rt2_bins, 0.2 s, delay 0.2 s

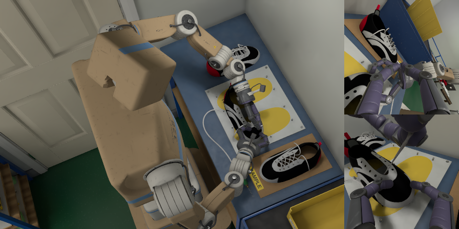R 424 -29 43, 62 63 -46, 66 -74 -13, 33, tips 0 -25 130, 0 25 131. L 417 -51 149, 0 -93 -37, -52 -32 79, 0, tips 0 5 147, 0 -9 148. Base. Camera 51 -580 1660, 5 43 -90, 92 -37 -12

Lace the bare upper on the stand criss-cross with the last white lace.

0 128 128 128 128 128 128 186 128 128 128 128 128 128 128 106 158 127 127 127 255 128 128 128 128 128 128 128 128 128
